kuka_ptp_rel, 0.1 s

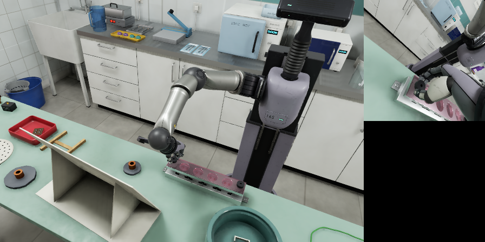R joints 116 40 38 61 137 107 18, 471 -310 78, 0 -1 -100, -98 21 0, 19, tips 13 24 104, 20 54 105, 5 56 105, -8 36 48. Torso joints 728. Base. Camera 1069 -37 765, -73 -31 -61, -42 91 5

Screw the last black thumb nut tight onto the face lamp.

PTP_REL {A1 1.74, A2 3.21, A3 -0.69, A4 2.34, A5 3.21, A6 -4.59, A7 10.00}
GRIP(3.8)
